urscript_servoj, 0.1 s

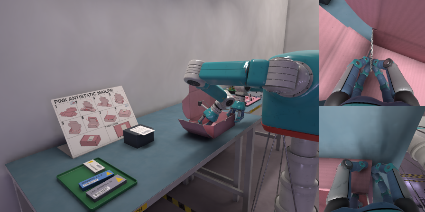R joints 47 42 -57 118 61 -85 -61, 378 -124 829, 8 22 -97, -72 68 9, 13, tips 0 -20 120, 6 0 116, 0 6 117, -24 0 122. L joints 91 23 -106 103 -129 81 89, 473 91 839, 57 24 -79, 79 -43 43, 1, tips 0 6 121, 9 0 124, 0 -9 122, -7 0 122. Torso joints 437. Base. Camera -168 1027 1282, 69 -67 -27, -71 -71 -5
servoj([0.8278, 0.7406, -0.9964, 2.0592, 1.0603, -1.4790, -1.0585]) # right
rq_move(229) # right
set_thumb([0.000, -0.020, 0.120]) # right
set_index([0.006, 0.000, 0.116]) # right
set_middle([0.000, 0.006, 0.117]) # right
set_ring([-0.024, 0.000, 0.122]) # right
servoj([1.5932, 0.4101, -1.8520, 1.7973, -2.2439, 1.4143, 1.5462]) # left
rq_move(252) # left
set_thumb([0.000, 0.006, 0.121]) # left
set_index([0.009, 0.000, 0.124]) # left
set_middle([0.000, -0.009, 0.122]) # left
set_ring([-0.007, 0.000, 0.122]) # left
set_torso([0.437])
set_base([0.000, 0.000, 0.0000])

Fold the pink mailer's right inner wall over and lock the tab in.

servoj([0.8283, 0.7361, -0.9986, 2.0534, 1.0616, -1.4781, -1.0597]) # right
rq_move(255) # right
set_thumb([0.000, -0.002, 0.110]) # right
set_index([-0.014, 0.000, 0.100]) # right
set_middle([0.000, -0.014, 0.100]) # right
set_ring([0.011, 0.002, 0.098]) # right
servoj([1.5953, 0.4046, -1.8441, 1.7937, -2.2364, 1.4162, 1.5483]) # left
rq_move(247) # left
set_thumb([0.000, 0.008, 0.121]) # left
set_index([0.011, 0.000, 0.124]) # left
set_middle([0.000, -0.011, 0.122]) # left
set_ring([-0.009, 0.000, 0.122]) # left
set_base([0.000, 0.000, -0.0001])
